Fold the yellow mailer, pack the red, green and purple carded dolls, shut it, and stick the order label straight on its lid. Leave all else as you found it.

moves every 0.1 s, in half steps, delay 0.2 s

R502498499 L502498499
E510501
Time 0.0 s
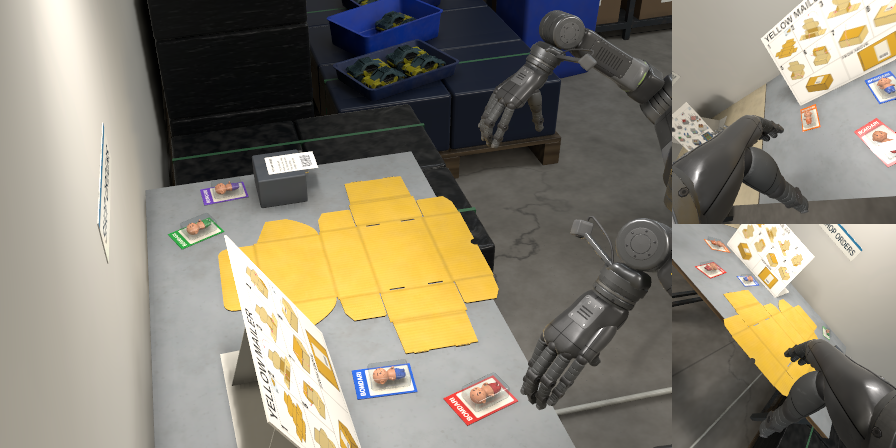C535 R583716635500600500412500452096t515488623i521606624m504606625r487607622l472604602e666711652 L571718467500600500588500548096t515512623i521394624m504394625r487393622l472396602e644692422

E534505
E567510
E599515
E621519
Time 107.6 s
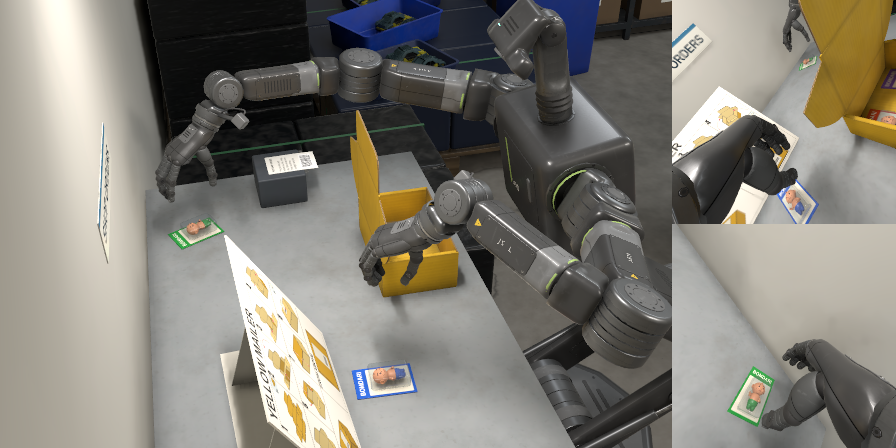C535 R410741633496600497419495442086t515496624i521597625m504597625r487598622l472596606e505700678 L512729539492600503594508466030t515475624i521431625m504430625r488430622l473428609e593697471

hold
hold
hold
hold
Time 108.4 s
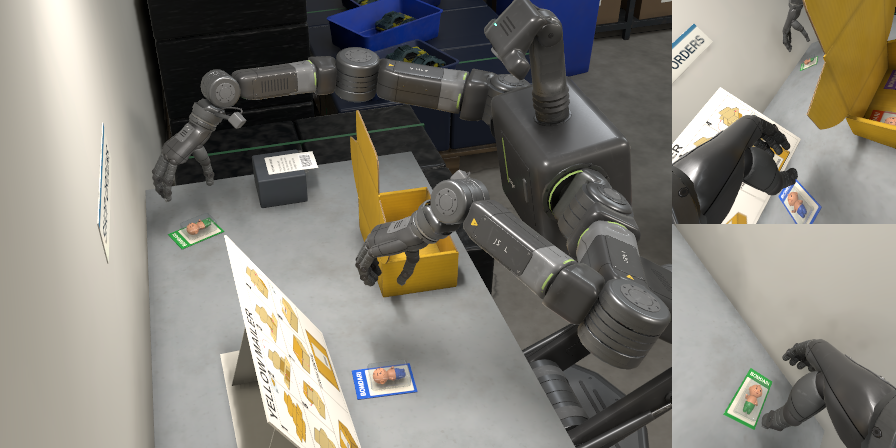C535 R410740633496600497419495442086t515496624i521597625m504597625r487598622l472596606e503699678 L513728539492600503594509466030t515475624i521431625m504430625r488430622l473428609e591697470

R502506500t500501500m500499500r500501500l500501500
R506540503i500499500r500499500
R509576505t500502500i500498500m500498500
R509596505t500505501i500497500r500498500
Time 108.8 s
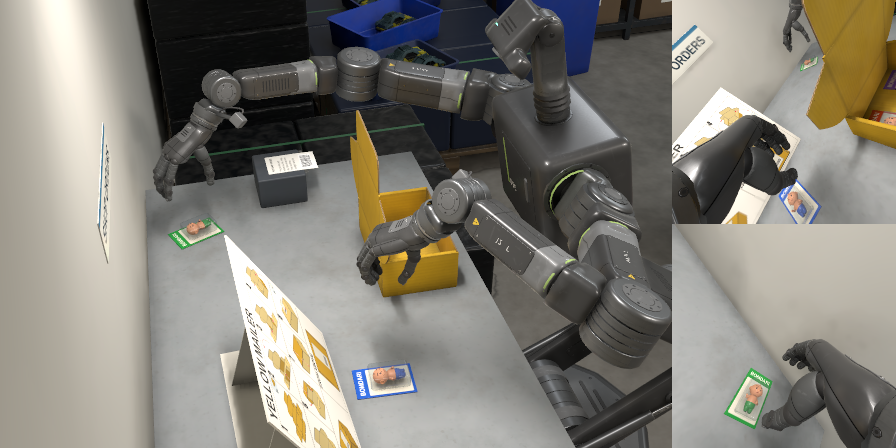C535 R410741633496600497419495442086t515497624i521597625m504597625r487598622l472597606e503700679 L513728539491600503594509466030t515475624i521431625m504430625r488430622l473428609e591697470

R504590502498502500500t500502500m500498500
R502568502t500504500r500498500l500499501
R502546502t499500500i500498500m500498500r500499500l500501500
R504524500t500502500i500498500r500497500l500497501e498508496
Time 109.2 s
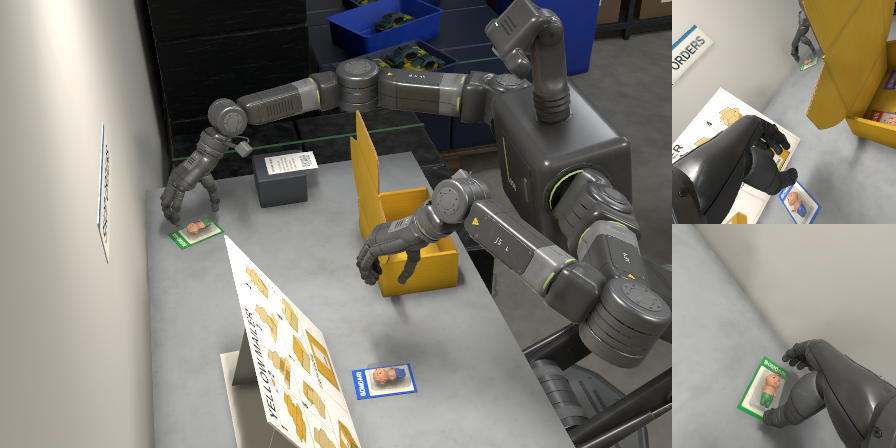C535 R411759633496600497418495443080t516500625i521594625m504595625r488596622l472597606e503708682 L513728539491600503594509466030t515475624i521431625m504430625r488430622l473428609e591697470

R504514500t499500500i500499500m500498500l500498501
R502502500m500499500
Rt500499500
hold
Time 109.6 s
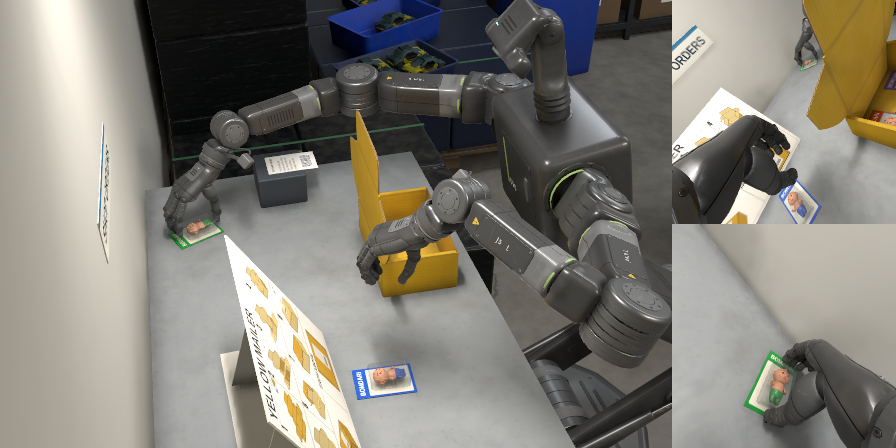C535 R411764633496600497418494443076t515502625i521593625m504593625r488593622l472595607e503711682 L513728539491600503594509466030t515475624i521431625m504430625r488430622l473428609e591697470

Rt500502500i500497500m500497500r500498500l500498501
Rt500508500i500492500m500492500r500493500l500493502
Rt500501500i500499500m500499500r500494500l500495502
Rt500505500i500497500m500499500r500494500l500495501
Rt500509500i500496500m500498500r500496500l500497500
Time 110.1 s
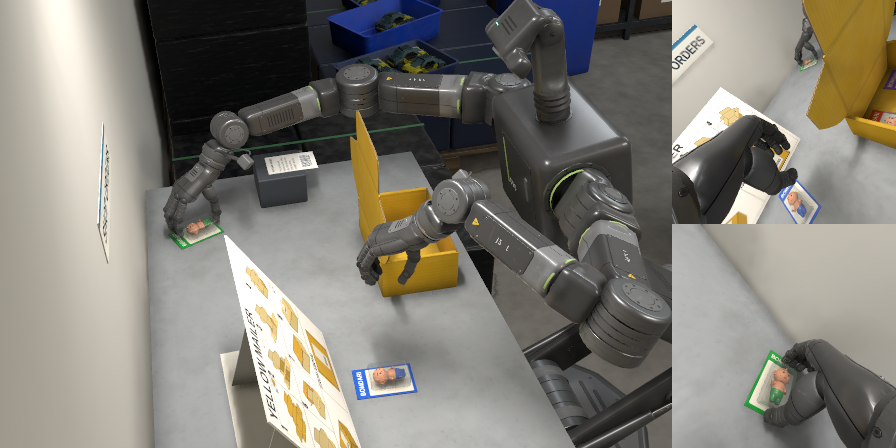C535 R411765633496600497418495443071t515503625i521589625m504590625r488591622l472592608e503711682 L513728539491600503594509466030t515475624i521431625m504430625r488430622l473428609e591697470

Rt501512500i500494500m500496500
Rt500511500i500494500m500496500r500499500l500499500
Rt500511500i500493500m500496500r500499500l500498500
hold
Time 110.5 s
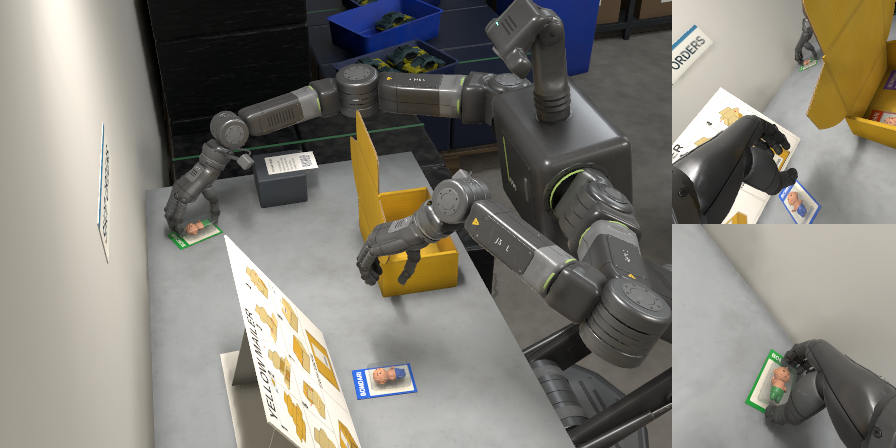C535 R411765633496600497418495443066t515507625i521588625m504588625r487585622l472586609e503711682 L513728539491600503594509466030t515475624i521431625m504430625r488430622l473428609e591697470

hold
Rr500498500
hold
R502496502
R502496504
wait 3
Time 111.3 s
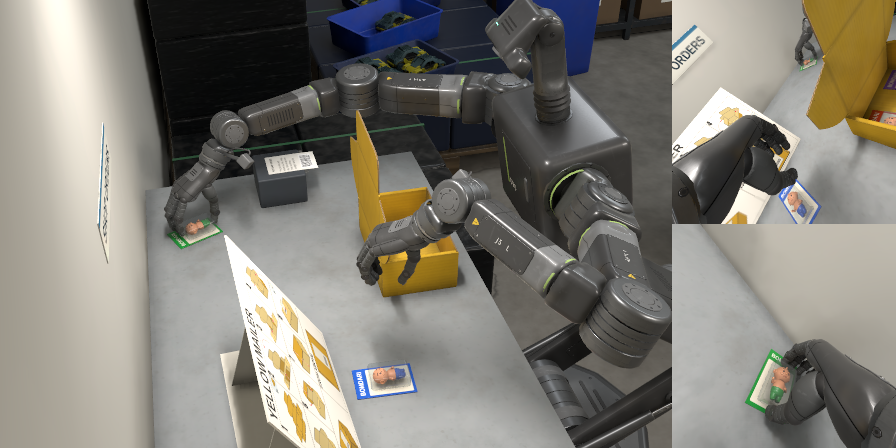C535 R411764634496600497418495443065t515507625i521587625m504588626r487585622l472584609e503711682 L513728539491600503594509466030t515475624i521431625m504430625r488430622l473428609e591697470

R504460502
R505422505
R510402515
R517408528
R520412537e513454530
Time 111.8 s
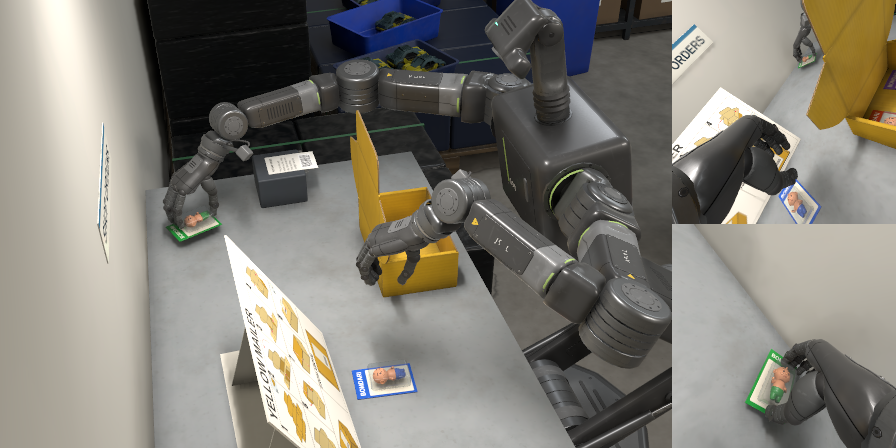C535 R411757634496600496418494443065t515507625i521587625m504588626r487585622l472584609e503708683 L513728539491600503594509466030t515475624i521431625m504430625r488430622l473428609e591697470

R522418537
R515448524
R507478509
hold
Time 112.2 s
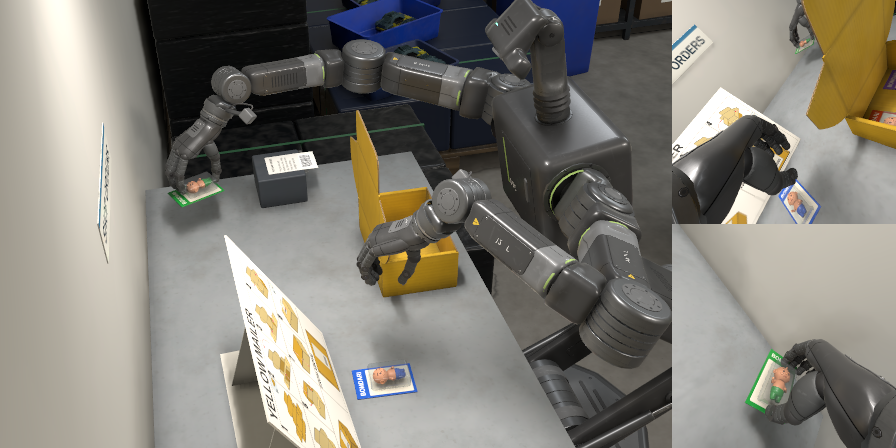C535 R415739640496600497418494443065t515507625i521587625m504588626r487585622l472584609e506699690 L513728539491600503594509466030t515475624i521431625m504430625r488430622l473428609e591697470

hold
hold
B496500500
B486499500
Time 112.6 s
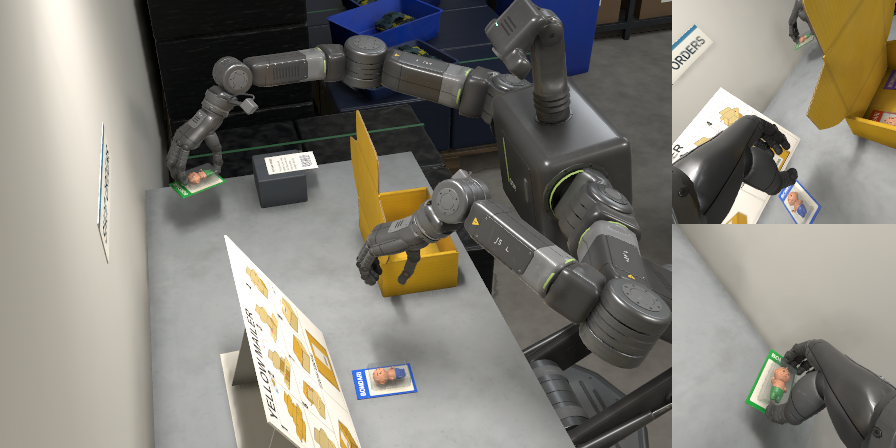C535 R415737641496600497418495443065t515507625i521587625m504588626r487585622l472584609e507698690 L513728539491600503594509466030t515475624i521431625m504430625r488430622l473428609e591697470

R506496503 B471497499
B458496499
B448495499
B442495499
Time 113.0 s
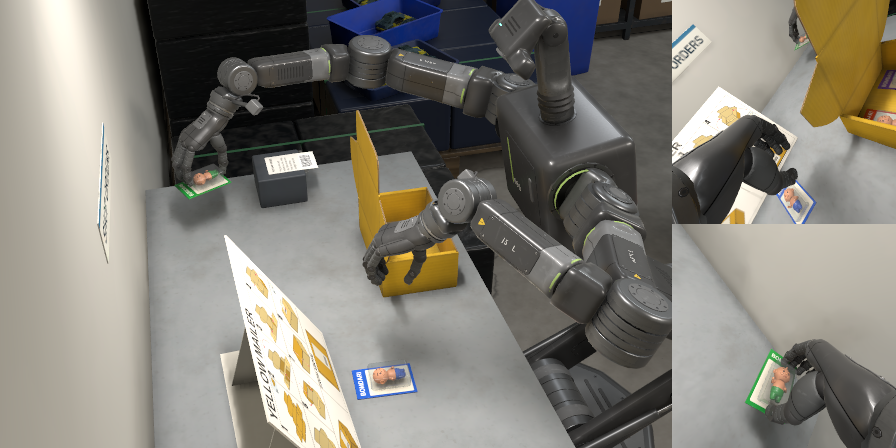C535 R420738643496600497418495443065t515507625i521587625m504588626r487585622l472584609e513698693 L518729540492600503594509466030t515475624i521431625m504430625r488430622l473428609e597697472

B442495498
B447496498
B456496499
B468497500
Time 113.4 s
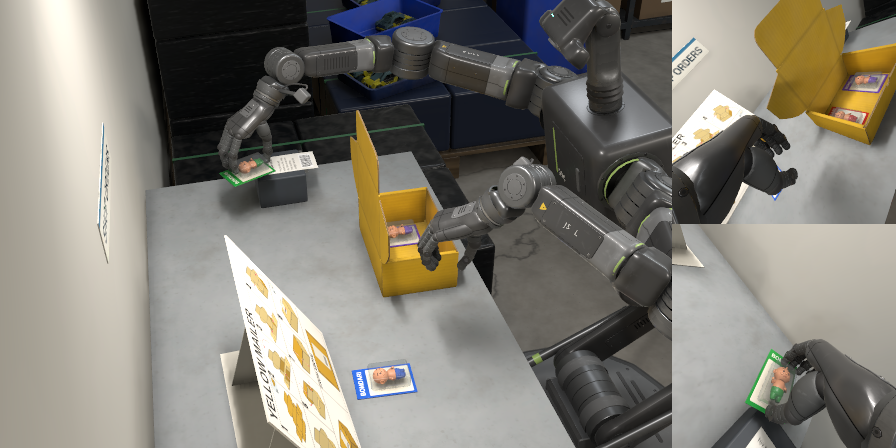C535 R445736651496600497418494443065t515507625i521587625m504588626r487585622l472584609e536698700 L542728547491600503594509466030t515475624i521431625m504430625r488430622l473428609e619697478

B483498500
hold
hold
hold
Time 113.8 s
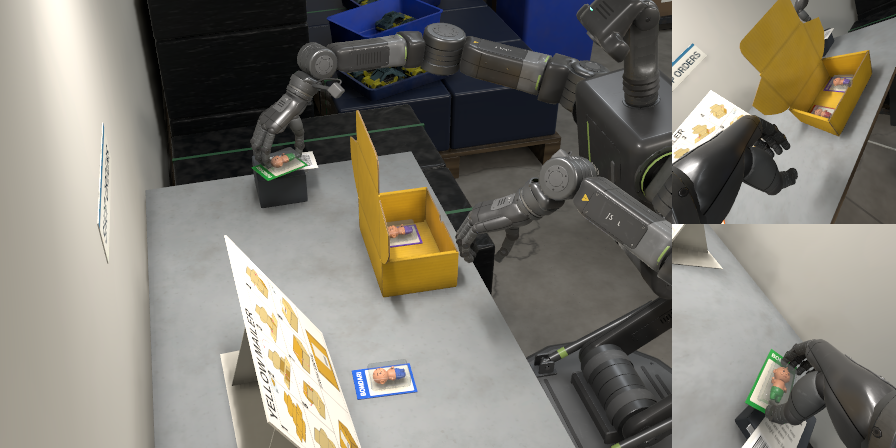C535 R460736655495600496418494443065t515507625i521587625m504588626r487585622l472584609e550698703 L557727552491600503593509466030t515475624i521431625m504430625r488430622l473428609e633697482

hold
hold
hold
hold
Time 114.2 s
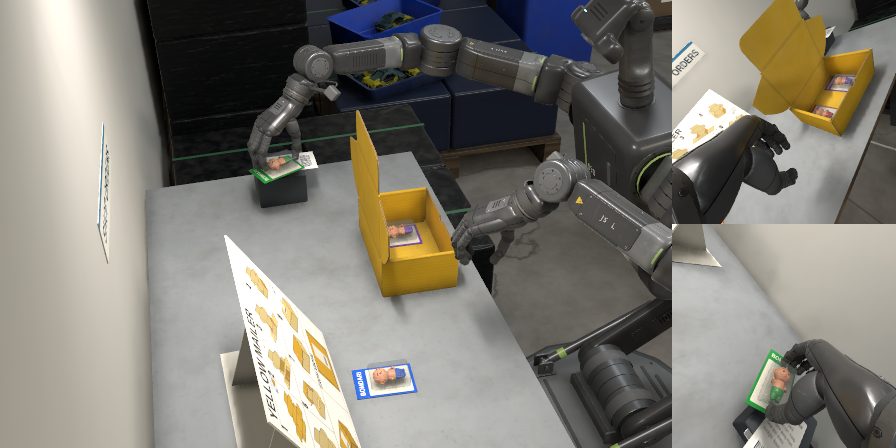C535 R458737654496600497418495443065t515507625i521587625m504588626r487585622l472584609e550698703 L555728551492600503594509466030t515475624i521431625m504430625r488430622l473428609e632697482

hold
hold
hold
R543494509500504500500i499493500r501499499
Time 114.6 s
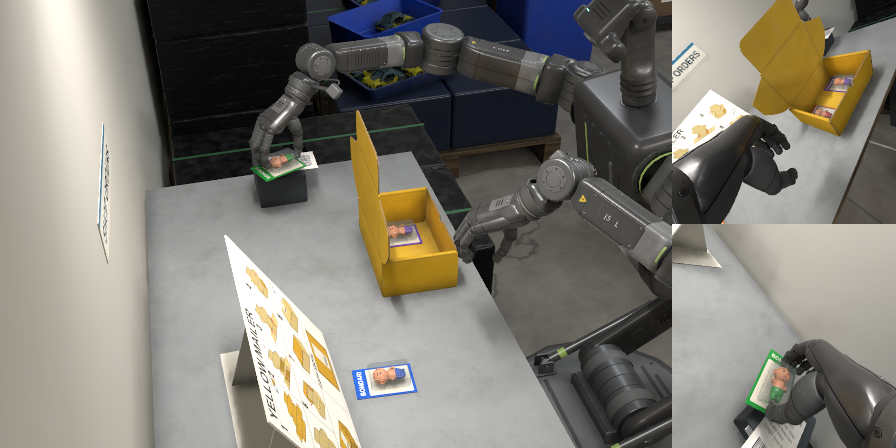C535 R458737655496600497418495443065t515507625i521587625m504588626r487585622l472584609e550698703 L555728551491600503593509466030t515475624i521431625m504430625r488430622l473428609e633697482

R583494517500508500500
R608494524500512500500
R614496523500512500500e565484590
R614496521500512500500e566488580
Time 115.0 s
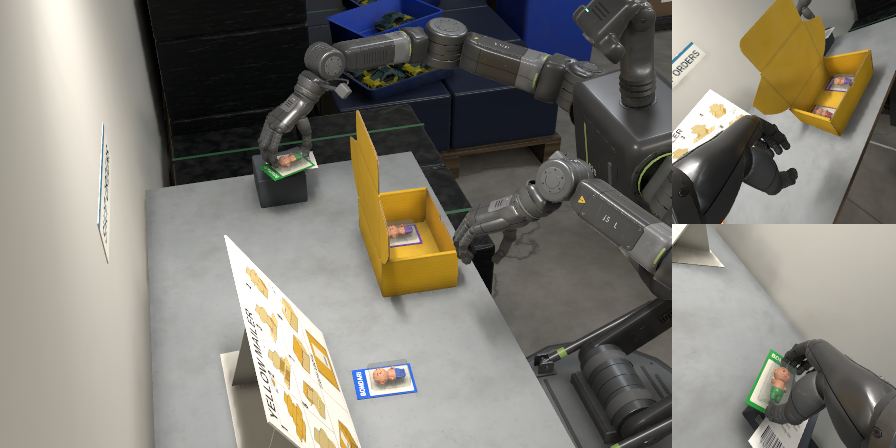C535 R466737656496600497416495445065t515507625i521587625m504587626r488585621l472584609e554697712 L555728551491600503593509466030t515475624i521431625m504430625r488430622l473428609e633697482

R613496519500510498500e563498569
R613496519500512498500e561504563
R613496519500512498500e564508557
R612496504500512498500e553504544
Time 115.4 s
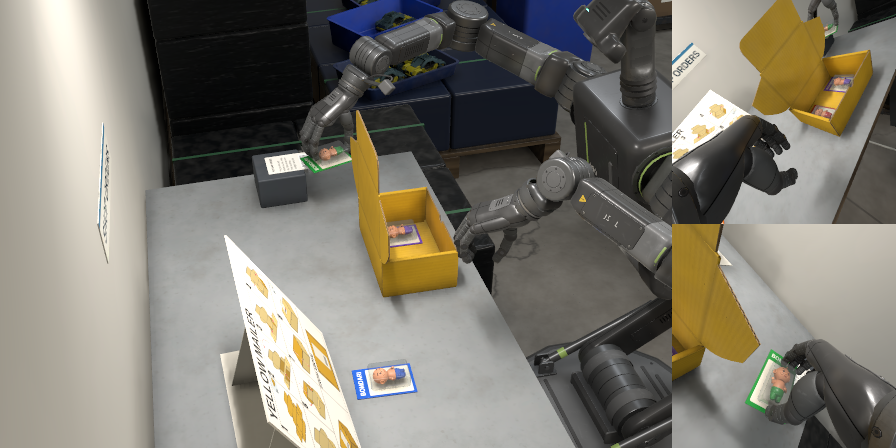C535 R489736661495600497412494453065t515507625i521587625m504587626r488585621l472584609e568695729 L555728551491600503593509466030t515475624i521431625m504430625r488430622l473428609e633697482

R607496482500514498500e535496526
R584496447500514498500
R558498416500514498500
R536496393500514498500
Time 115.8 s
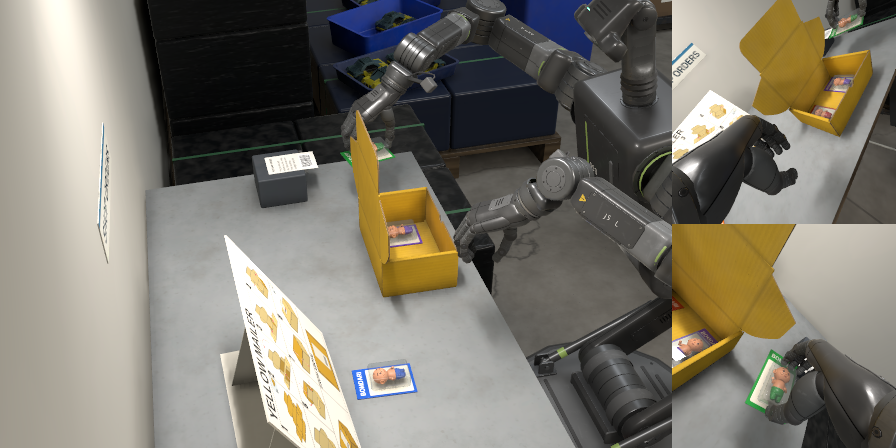C535 R511736661494600498408494461065t515507625i521587625m504587626r488585621l472584609e579695738 L556728552491600503593509466030t515475624i521431625m504430625r488430622l473428609e633697482

R526498388500512500500
R523498388500512500500e428458403
R522498390500512500500e435456394
R522496390500512500500e442458385
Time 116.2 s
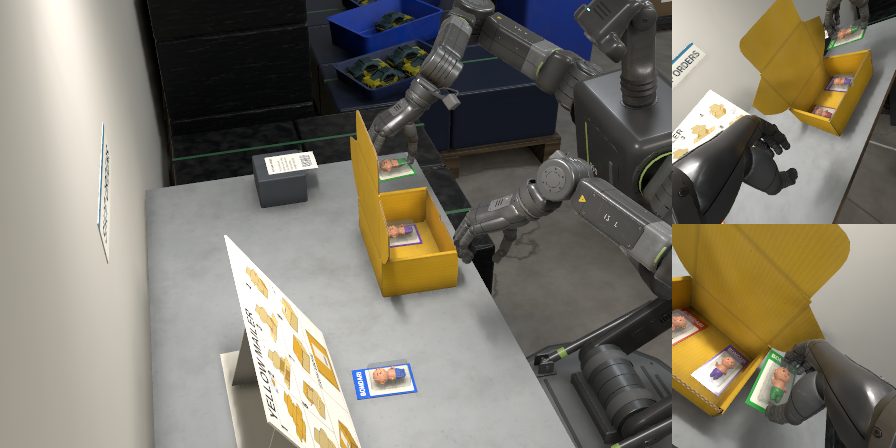C535 R520736642495600498405495470065t515507625i521587625m504587626r488585621l472584609e567689727 L555728551491600503593509466030t515475624i521431625m504430625r488430622l473428609e632697482

R520498390500512500500
R516510393498510500500
R511524403498508500500
R507522434
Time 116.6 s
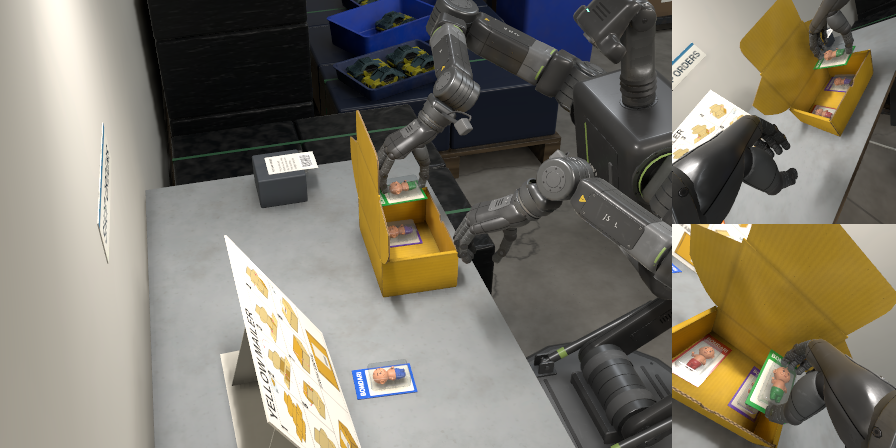C535 R524736619495600499403495478065t515507625i521587625m504587626r488585621l472584609e555681704 L555728551491600503593509466030t515475624i521431625m504430625r488430622l473428609e632697482

R503510472
hold
hold
hold
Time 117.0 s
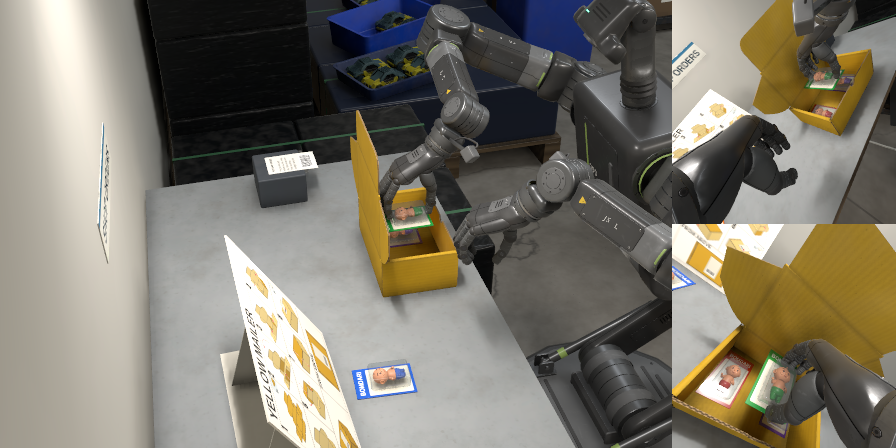C535 R525740604495600499402495482065t515507625i521587625m504587626r488585621l472584609e550682688 L555728551491600503594509466030t515475624i521431625m504430625r488430622l473428609e632697482

R502498502
R502500502500502500500
R500528504e495508493
R496562504e489528491
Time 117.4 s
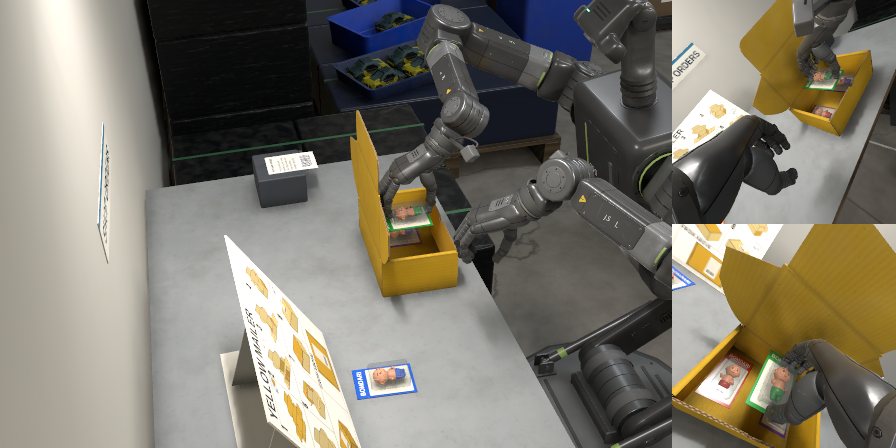C535 R525740604495600499402495482065t515507625i521587625m504587626r488585621l472584609e550682689 L555728551491600503593509466030t515475624i521431625m504430625r488430622l473428609e632697482

R496582504e485540490
R498582502e485542490
R502566502
R504546502
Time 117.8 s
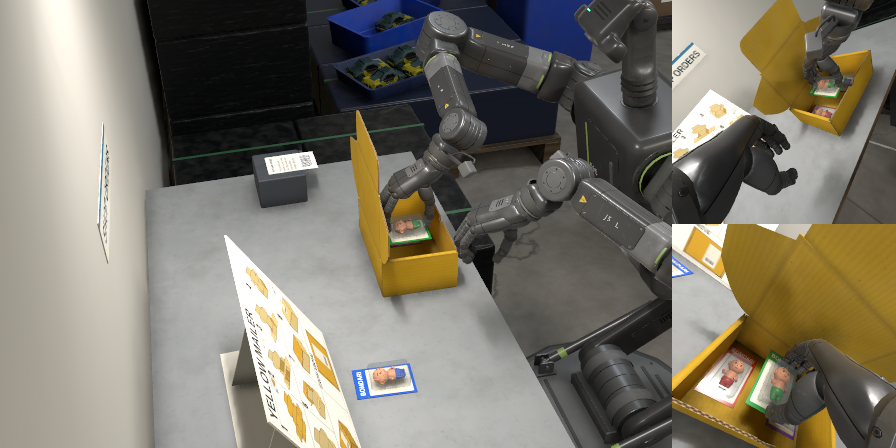C535 R524750604495600499402495483065t515507625i521587625m504587626r488585621l472584609e548686687 L555728551491600503593509466030t515475624i521431625m504430625r488430622l473428609e633697482

R502528502
R502518502
R502512502
Rt500510499i500495500m500497499r500499501
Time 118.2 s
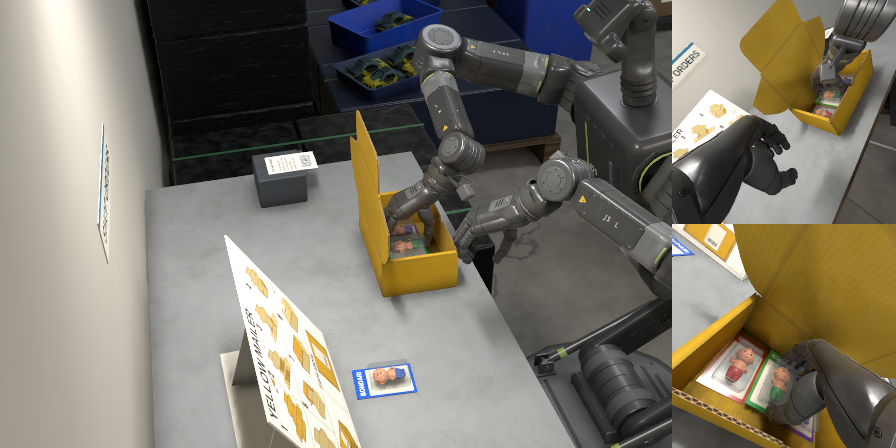C535 R524761604495600499402495483065t515507625i521587625m504587626r488585621l472584609e546693686 L555728551491600503593509466030t515475624i521431625m504430625r488430622l473428609e633697482

R500500500t500504500i500498500m500499500r500499500
Rt500499500i500501500m500501500r500500499
Rt500499500i500501500r500501499l500501500
Rt500499500i500502500m500502500r500503500l500503500
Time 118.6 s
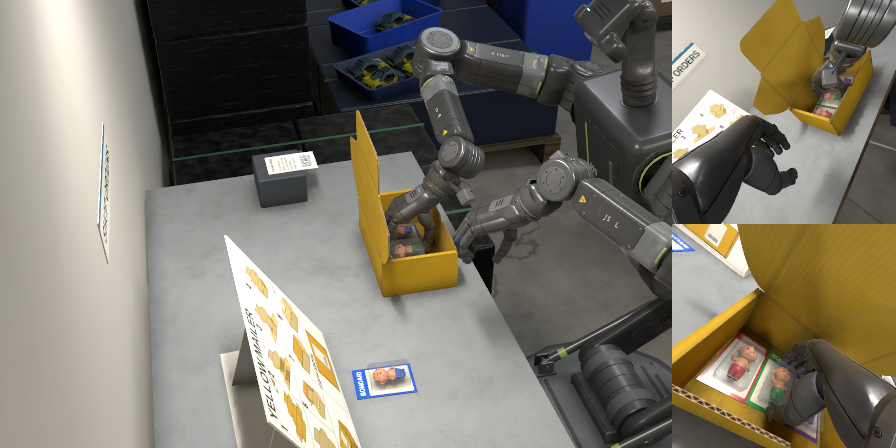C535 R524763604495600499402495483066t515506624i521587625m504588625r487585622l472584609e546694686 L555728551491600503593509466030t515475624i521431625m504430625r488430622l473428609e633697482

Rt500498500i500502500m500503500r500503500l500502500
Rt500496500i500504500m500504500r500504500l501502500
hold
Ri500503500m500502500r500506500l500508498
hold
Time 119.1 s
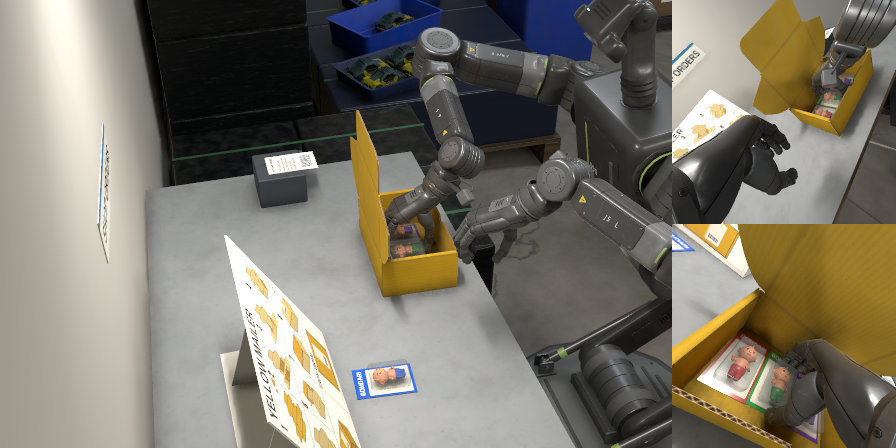C535 R524763604495600499402495483074t515502625i521591625m504592625r487589621l473587609e546694686 L555728551491600503593509466030t515475624i521431625m504430625r488430622l473428609e633697482

Rm500501500
hold
Rr500500501
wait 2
R502496502 L502496502
R502486502e499512506 L504486502e498502500
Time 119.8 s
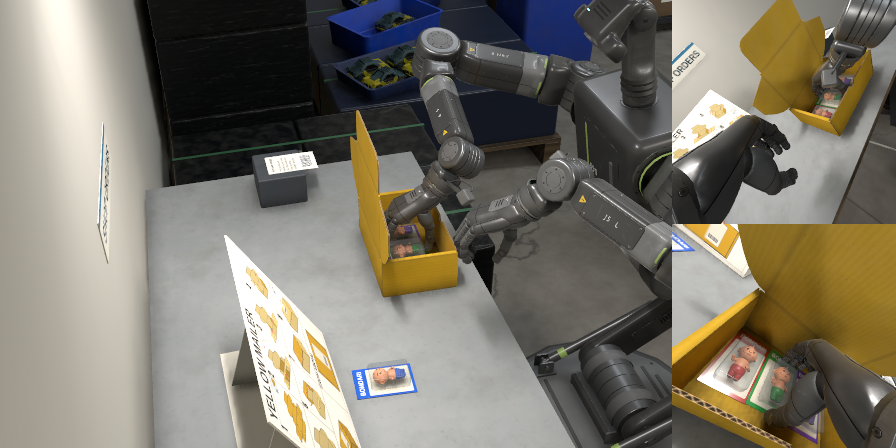C535 R524763604495600499402495483077t515501624i521593625m504593625r487594622l472595607e546694686 L555728551491600503593509466030t515475624i521431625m504430625r488430622l473428609e633697482

R502472502500500502500e503520510 L504472502500500502500e496496502
R504460504e509516511 L504460502e498484502
R504450502e513502509 L504450502e500470504
R504446502e513500508 L504444502e495468506
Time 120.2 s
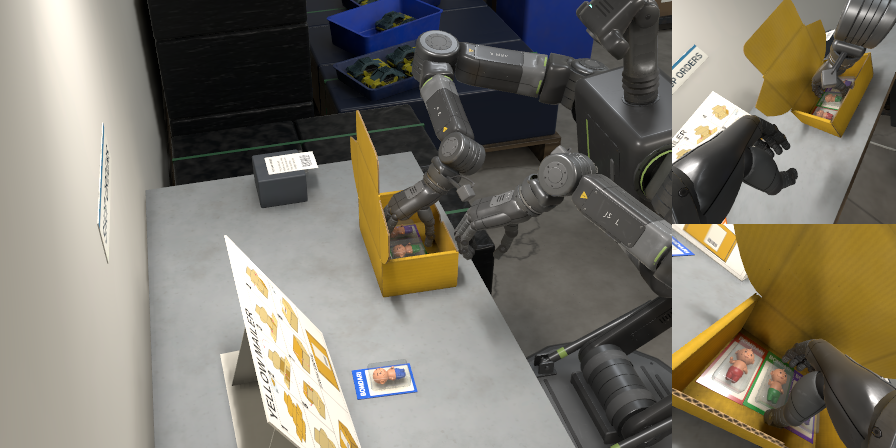C535 R524760604494600499402494483077t515501624i521593625m504593625r487594622l472595607e546696687 L556724551491600503593510466030t515475624i521431625m504430625r488430622l473428609e632697482

R500448502e513496506 L502446502e495468506
R500452502e514488504 L500452502e497466506
R502456502e514484502 L500458502e502466504
R502456502e514482502 L502456502e502464504
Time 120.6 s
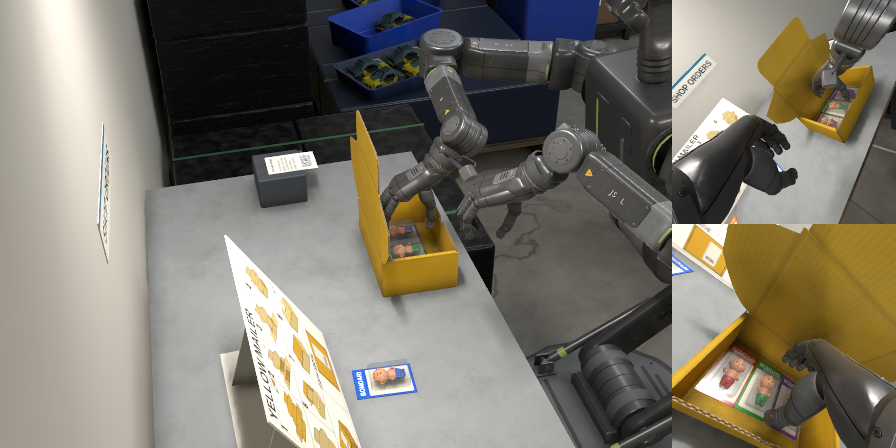C535 R525749604494600499402494483077t515501624i521593625m504593625r487594622l472595607e549695689 L556714551491600503593510466030t515475624i521431625m504430625r488430622l473428609e632691483

R502456502e514482502 L502454502e500464504
R502458502e514480500 L502456502e500466504
R500458502e512478499 L500458504e502464504
R500460502e512480499 L500460502e500466504
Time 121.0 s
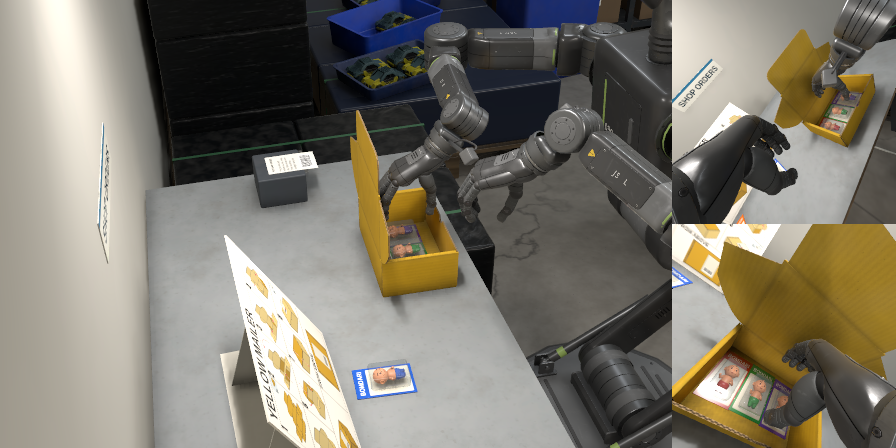C535 R525740604494600499402494483077t515501624i521593625m504593625r487594622l472595607e551692689 L556705551491600503593510466030t515475624i521431625m504430625r488430622l473428609e632684484

R502460502e512480499 L502458502e500468504
R502456502e512480497 L502456502e500466504
R502454502e512480497 L502454502e498464504
R502456502e512484497 L502454504e498466504
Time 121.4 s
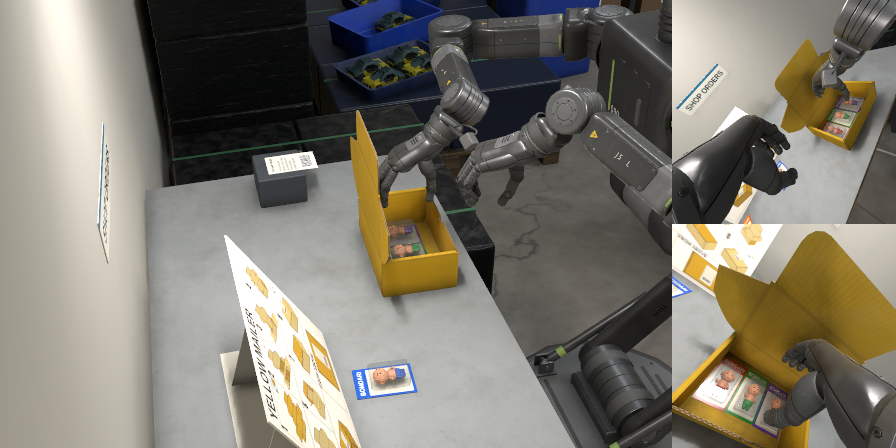C535 R524732604494600499402494483077t515501624i521593625m504593625r487594622l472595607e554687689 L556696551491600503593510466030t515475624i521431625m504430625r488430622l473428609e632677485

R502456502e513486495 L500454504e495468506
R502456502e513488495 L500456502e495470506
R502462502500500500500e513494495 L500462502e498472504
R502474502e513502493 L502472502e498480504
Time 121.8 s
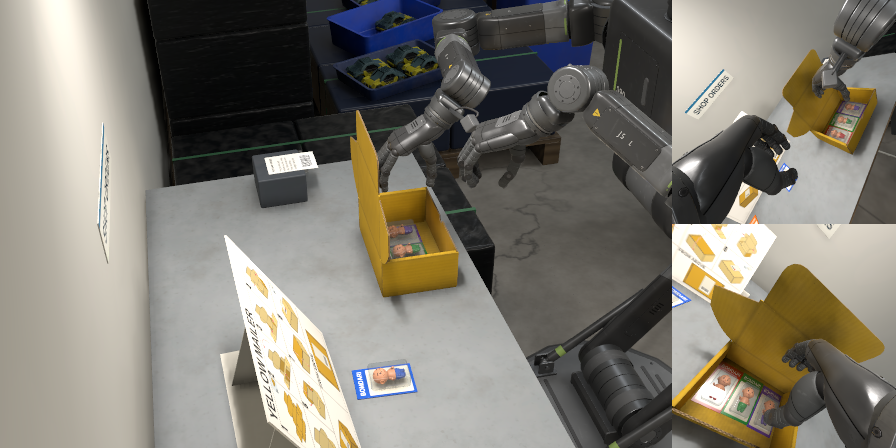C535 R524723604494600499402494483077t515501624i521593625m504593625r487594622l472595607e556684689 L555687551491600503593510466030t515475624i521431625m504430625r488430622l473428609e632670486

R502484502e513516493 L502482504500500498500e494494501
R502494502500500500500e509520495 Le494504503
Re504516498 L502498502
hold
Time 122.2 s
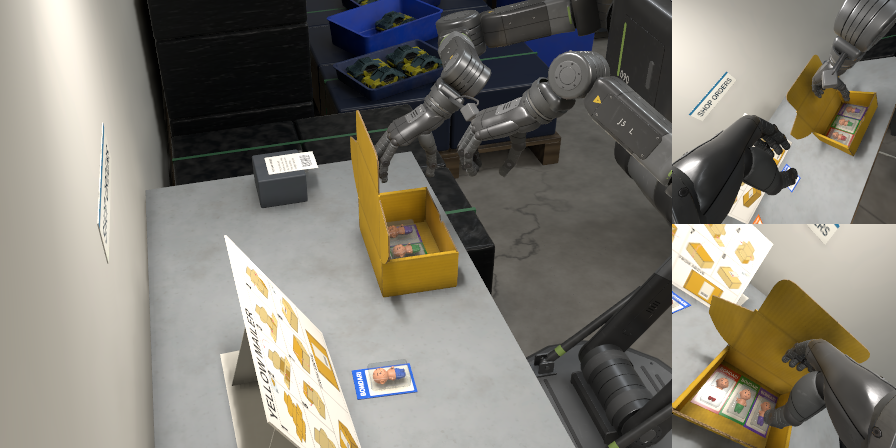C535 R524718604495600499402495483077t515501624i521593625m504593625r487594622l472595607e559684688 L555683551492600503593509466030t515475624i521431625m504430625r488430622l473428609e631666487

hold
hold
R501510530486502496500t500502500i500498500m500497500r500498500l500498501 L472494537500490504500
R498524556475504493500t501508501i500496501m500498500r500495500l500495502 L440496572499478508500
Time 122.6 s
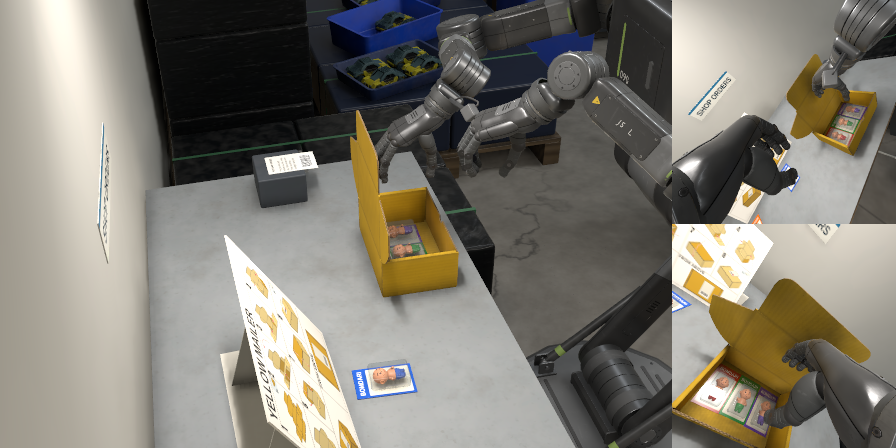C535 R524718604495600499402495483077t515501624i521593625m504593625r487594622l472595607e560686687 L555683551492600503594509466030t515475624i521431625m504430625r488430622l473428609e631666487

R496534574467504490500t500502500i500498500r500499500l500498501 L423496596499472508500
R496534572465504490500t500503500i500496500m500495500r500496500l500495501 L423496596499472508500
R499534568467504490500t500501500r500496500 L426496592501472510500
R501532564467504490500t500503500i500496500m500495500l500494500e557514589 L428496587501472510500
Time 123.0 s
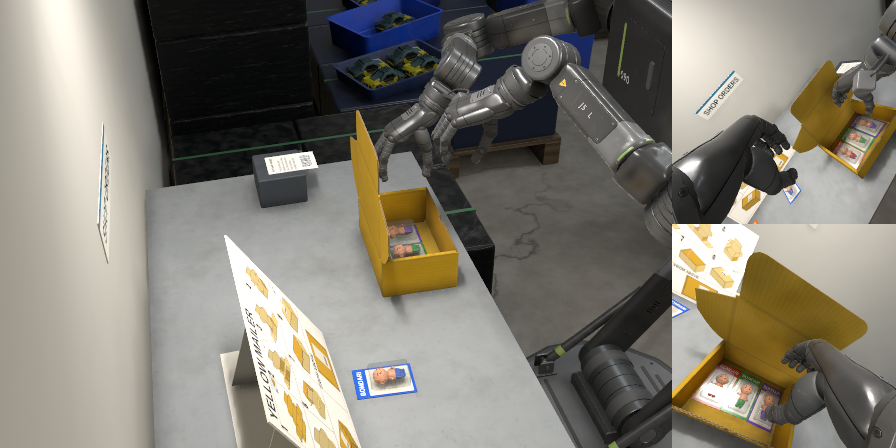C535 R524724614500598482401497486071t515505625i521590626m504591625r487591622l472591609e565691701 L543683565487599502597513480030t515475624i521431625m504430625r488430622l473428609e615667494

R501534564467504490500i500496500m500495500r500496500 L428496585501472510500
R499538566469506491500t500502500i500496500m500495500r500495500l500496500 L426496586501472510500e419484598
R499550564473504491500t500503500i500496500m500495500 L424498586501474510500
R497556560477504493500i500496500r500496500 L420498584499474508500
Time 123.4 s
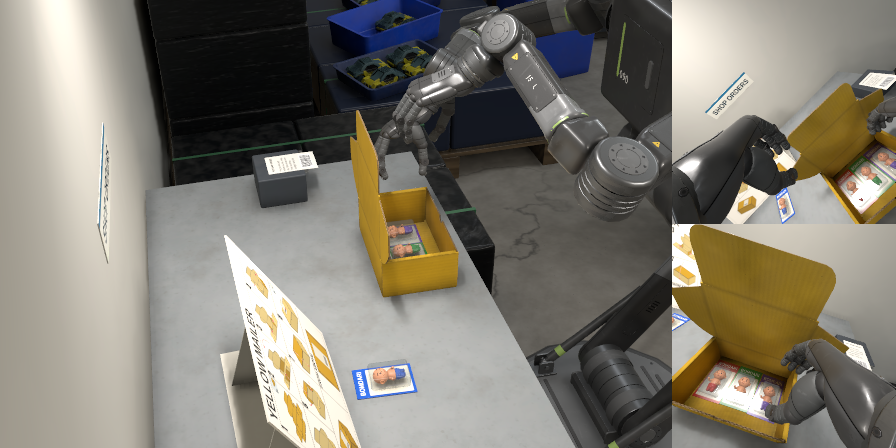C535 R524731627505591459401501489062t515507625i521585626m504584625r487586622l473585609e577695720 L527682583481598499598519499030t515475624i521431625m504430625r488430622l473428609e594666512

R498538536t500503500 L414504573499480506500
R501512512t500503500 L415510557501486506500
Rt500503500 L443510528
R503496494500500500500t500507499i500495499m500498499
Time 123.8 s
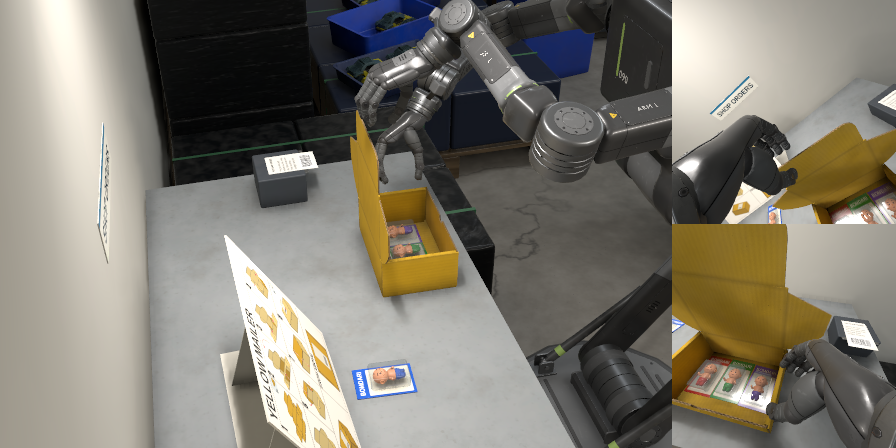C535 R523740637508585447400503491056t515510625i521581626m504581625r488581622l473583609e587697730 L510683599477597495596523515030t515475624i521431625m504430625r488430622l473428609e581663534

Rt500501500i500499500m500499500
Ri500501500
Rt500498500m500501500 L502498498500500500500
L502498500
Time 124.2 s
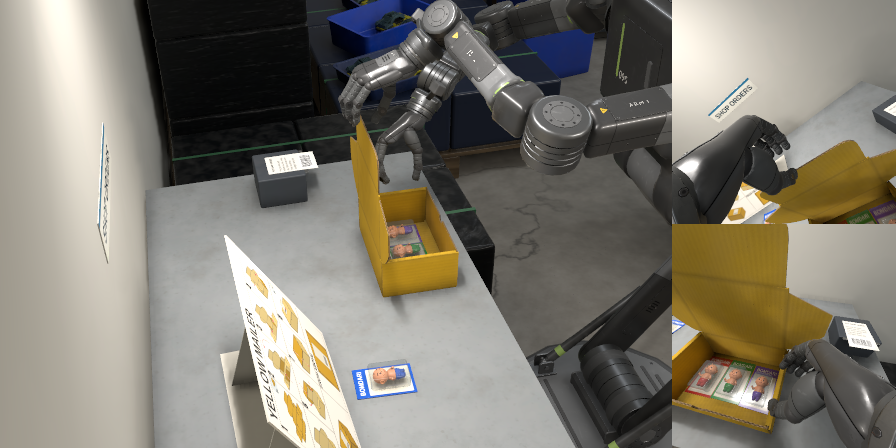C535 R523740636508585447400504491050t515514624i521578625m504580625r488581622l473583609e587697730 L505684601476597496595524517030t515475624i521431625m504430625r488430622l473428609e578664541

hold
R502498498
R502498496
R503498494
hold
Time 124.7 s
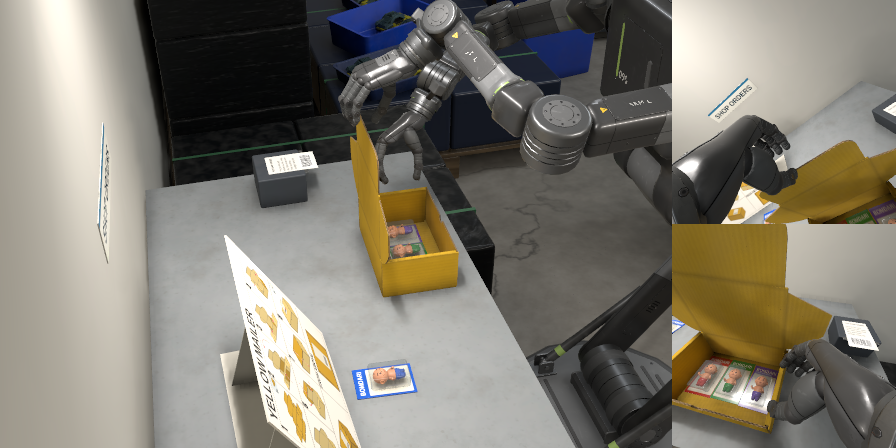C535 R523740636508585447400504491052t515513624i521580625m504580625r488581622l473583609e587697730 L505684602476597495596524517030t515475624i521431625m504430625r488430622l473428609e578664541

L502498498
hold
hold
R504510498 L502516496t500499500i500501500r500503500l500503500
R506522499 L501534494500500498500t500493499i500503500m500501500r500506500l500505500
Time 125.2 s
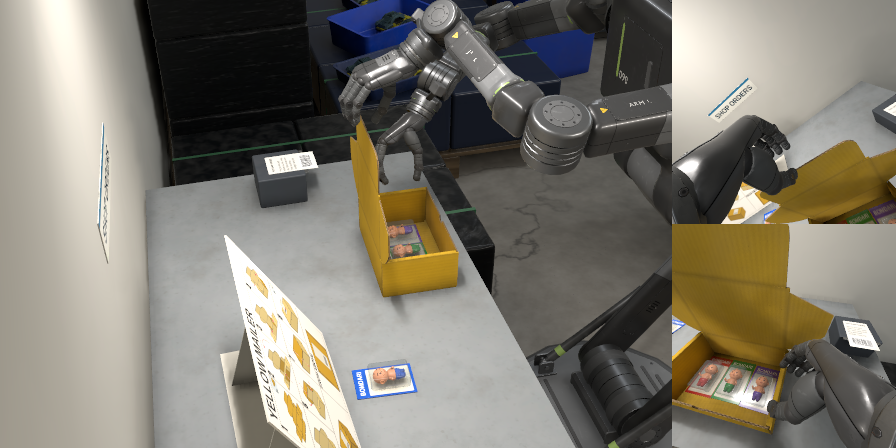C535 R523740636508585447400504491052t515513624i521580625m504580625r488581622l473583609e587697730 L505684601476597495595524517030t515475624i521431625m504430625r488430622l473428609e578664541

R506526499 L501542494t500498500i500502500m500502500r500502500l500502500e503518494
R504518498 L502534496t500496500i500505500m500505500r500506500l500505500
R502512498 L504526498t500497500i500505500l500505500
R502508498 L504518500i500505500m500505500
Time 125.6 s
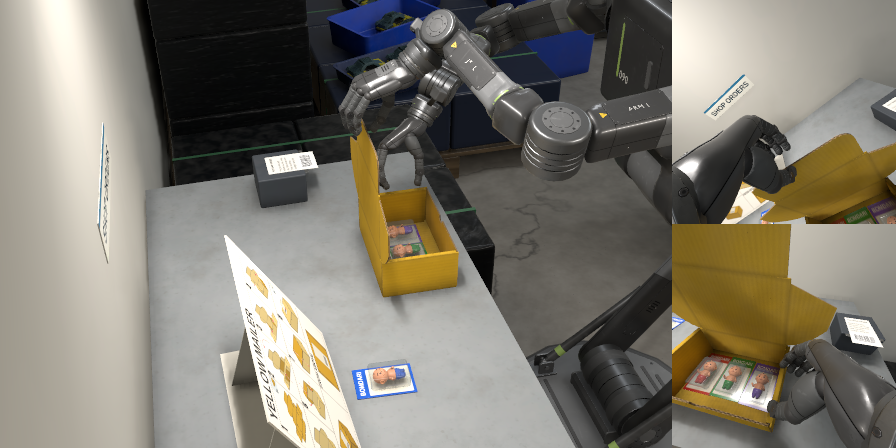C535 R524744636508585447400504491052t515513624i521580625m504580625r488581622l473583609e588698730 L504690601477597495596523517024t515471624i521433625m504431625r488434622l473432609e579666540

Lt500499500i500501500m500501500
Rt498501500 Lt500494499i500504499m500502500
Lt500500501i500501500m500502500
Rt497501500 Lt500498500i500502500m500501500r500503500l500503500
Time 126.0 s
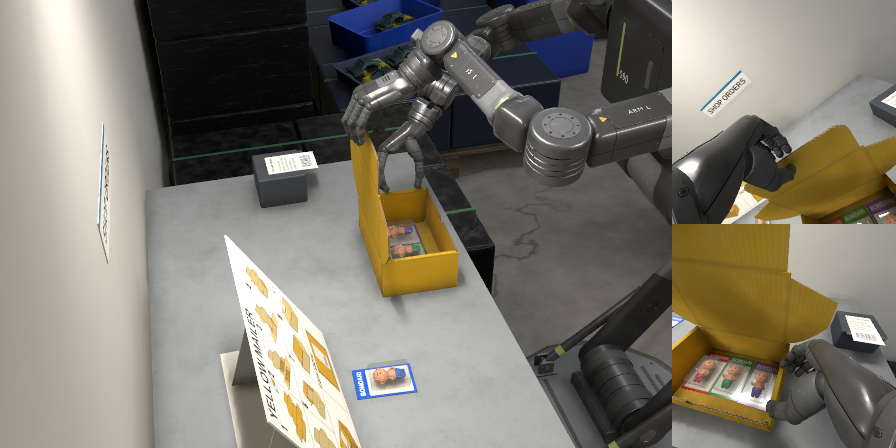C535 R523745636508585447400504491053t517513624i521581625m504580625r488581622l473583609e588699729 L505694601477597495596523517017t515469624i521438625m504437625r488439622l473437609e579669540

Lt501492498i500505499m500503499r500505500l500505500
Lt500496500i500504500m500504500r500505500
Rt496502500 Lt500497500i500504500m500504500r500506500l500505500
Lt499499501i500503501m500504501r500506500l500505500
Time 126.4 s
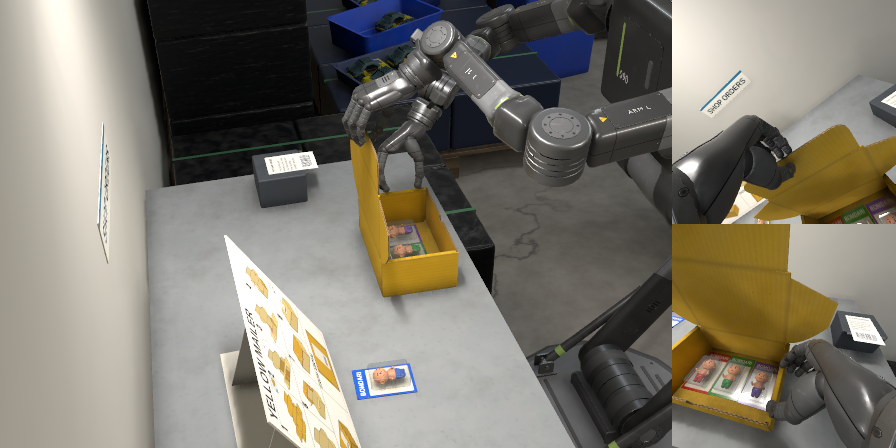C535 R523745636508584447400504491053t517512624i521580625m504580625r488581622l473583609e588699729 L505694601477597495596523517012t515466624i521441625m504438625r488441622l473439609e579669540

Lt500497500i500504500m500505500l500505500
Rt495502500 Lt500501500i500505500m500505500r500501499
Lm500506500
Ri500499500 Lt500494498i500503499m500501499r500502499l500503500
